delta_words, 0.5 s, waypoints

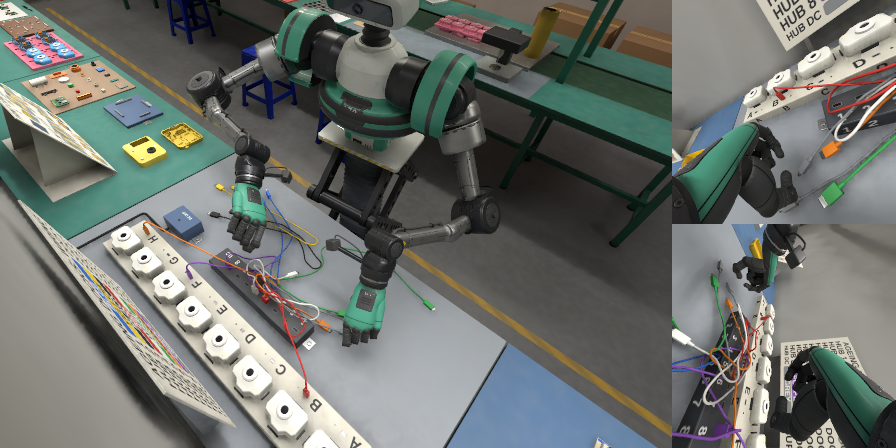R -179 646 502, -42 76 -49, 51 -24 -82, 13, tips 17 27 106, 17 67 108, 6 43 74, -10 41 66, -22 39 59. L 82 756 361, 1 100 -1, 33 0 94, 10, tips 17 -29 106, 18 -65 108, 6 -43 74, -10 -40 66, -21 -39 60. Base. Camera 796, 4 74 67, 100 -6 0

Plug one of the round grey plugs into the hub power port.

R right 65 up 10 near 24 tipnear 5 cw 5 tipleft 4 open 1t500500500i500500500m500500500l500500500 L right 0 close 1t500500500i500501500m499500500r500500500l501500500 B500500500
